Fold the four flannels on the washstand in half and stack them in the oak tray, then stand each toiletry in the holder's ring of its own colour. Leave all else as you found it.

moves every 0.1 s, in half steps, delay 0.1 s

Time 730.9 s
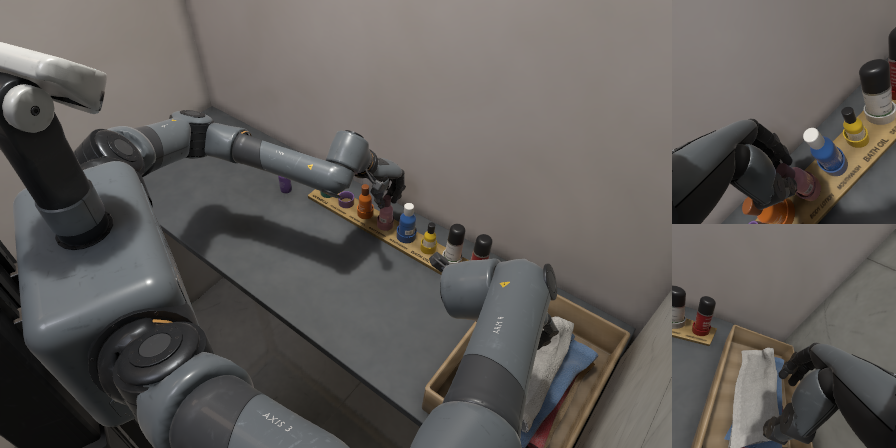C547 R563682359500600500594500534058t517509624i527584625m506584625r484584621e507608272 L523710469500600500424500435019t517471623i525435624m506437624r486441621e415662475

Lt500508500i501493500m500491500r499487500
hold
Li500499501
hold
hold
L500492500
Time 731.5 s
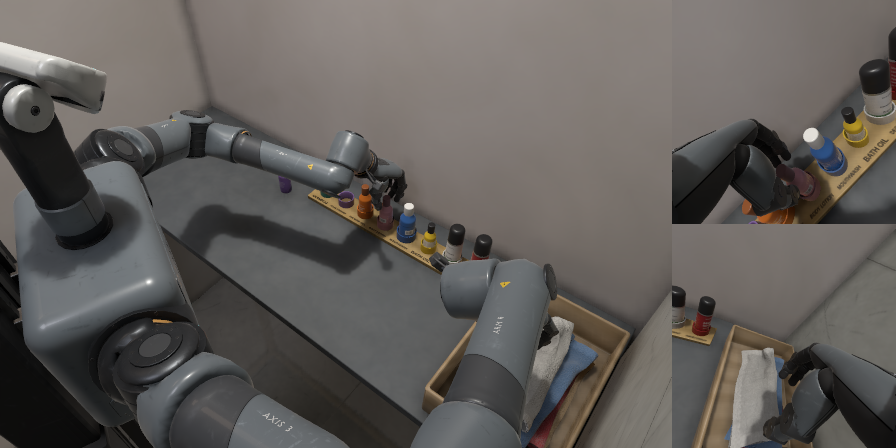C547 R563682359500600500594500534058t517509624i527584625m506584625r484584621e507608272 L523710469500600500424500435035t516479623i526427625m506428624r485428621e415662475

L498482499
L500472500
L500466500
L500462500
L500464500
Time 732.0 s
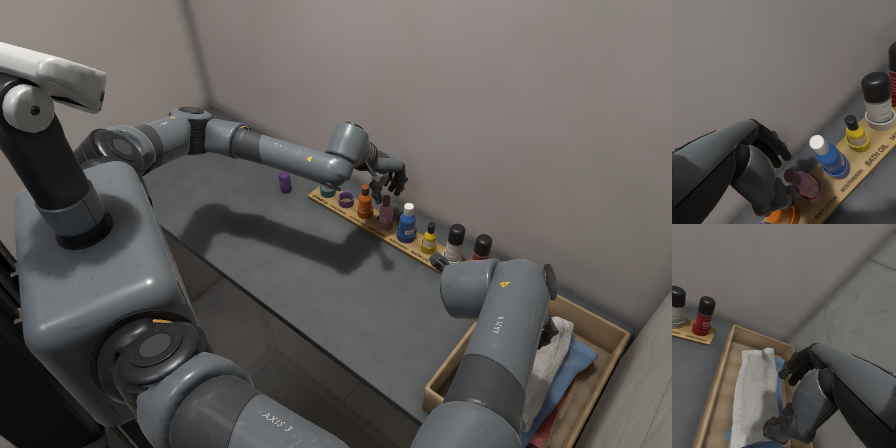C547 R563682359500600500594500534058t517509624i527584625m506584625r484584621e507608272 L523703468500600500424500435035t516479623i526427625m506428624r485428621e415660476

L499476502
hold
hold
hold
L497496503t500503500i500497500m500497500r500496500
L493490505
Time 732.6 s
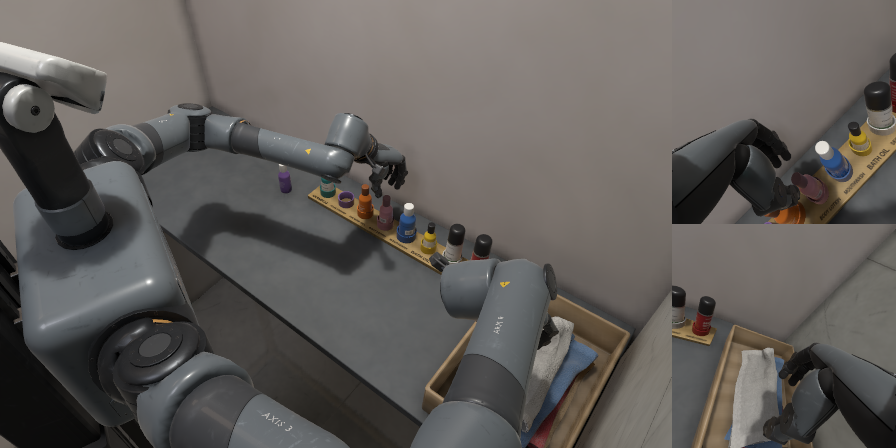C547 R563682359500600500594500534058t517509624i527584625m506584625r484584621e507608272 L522699469500600500424500435036t517479623i526427625m506427624r485427621e415659476

L488484508
L482482511
L477482515
L474484518
L468486522
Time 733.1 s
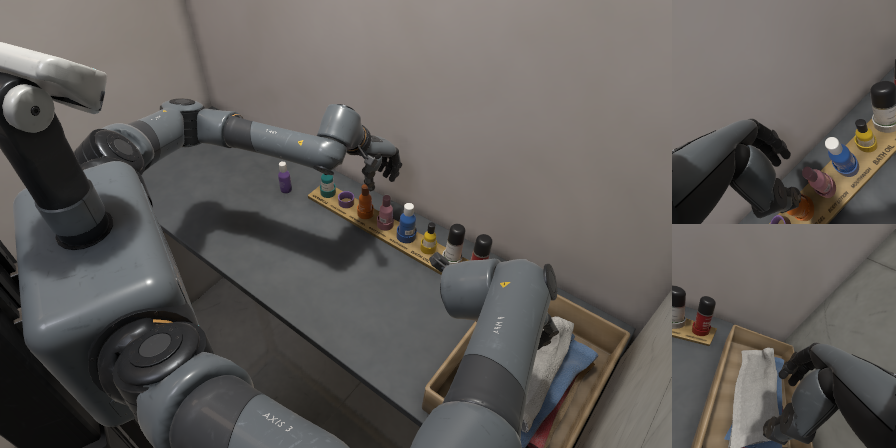C547 R563682359500600500594500534058t517509624i527584625m506584625r484584621e507608272 L517695473500600500424500435040t516481623i526425625m506425625r485424621e410656478

L461492524
L457494526e451478511
L454494526500498500500e451470511
L453496528e448470508
L453496528e449474504
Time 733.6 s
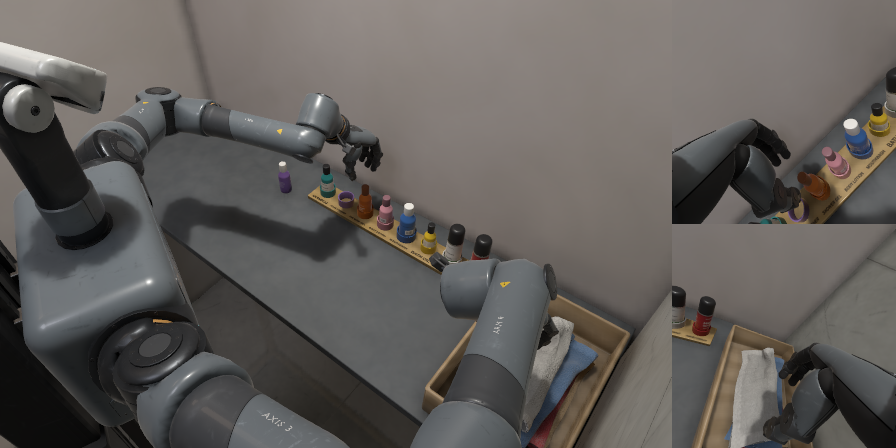C547 R563682360500600500594500534058t517509624i527584625m506584625r484584621e507608272 L505693480500600500425500434040t516481623i526425625m506425625r485424621e397650481

L451496527e446474501
L450498525500498500500e449464501
L451498527e450458500
L451498527e449458496
L451498527e451456493
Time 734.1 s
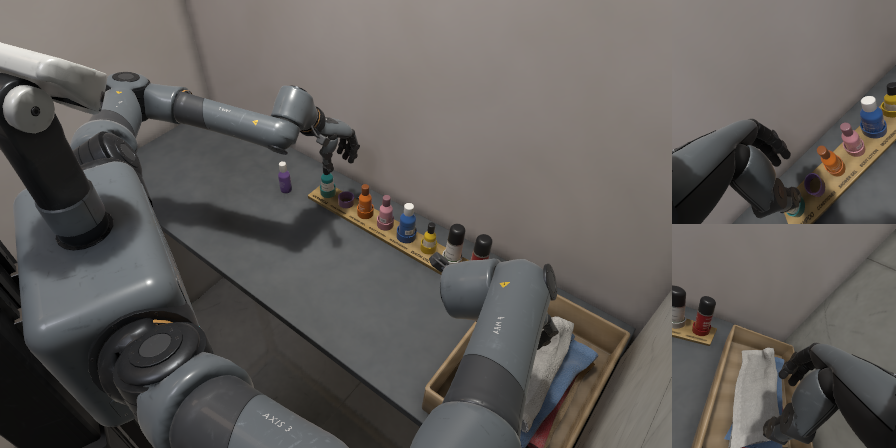C547 R563682360500600500594500534058t517509624i527584625m506584625r484584621e507608272 L492693487500600500425500434040t516481623i526425625m506425625r485424621e383640481

L450500525500498500500e456446494
L448502524
L448500524
L446500523
L446502523502498501500
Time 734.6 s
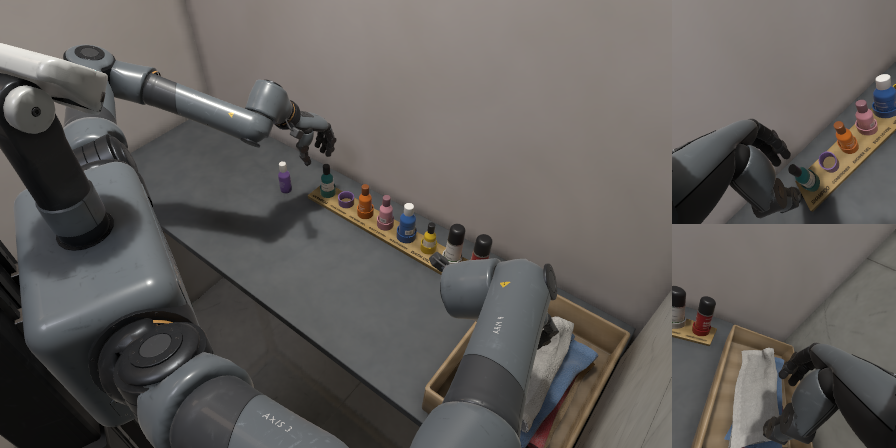C547 R562682360500600500594500534058t517509624i527584625m506584625r484584621e507608272 L478693493501600500426500433040t516481623i526425625m506425625r485424621e371620476

L448502521
L451502521
L452502522
L455502525
L461504527497498500500
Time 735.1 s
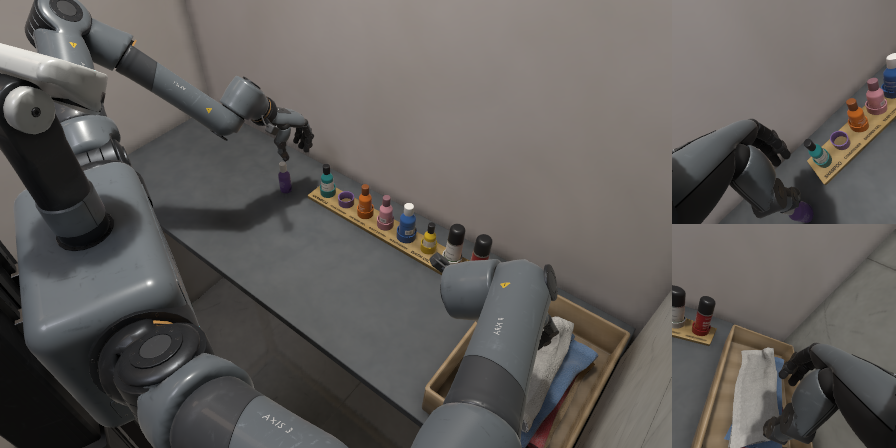C547 R563682359500600500594500534058t517509624i527584625m506584625r484584621e507608272 L465693499500600501426501432040t516481623i526425625m506425625r485424621e374595467

L465508528
L474516525
L482522521
L486526517
L488526514
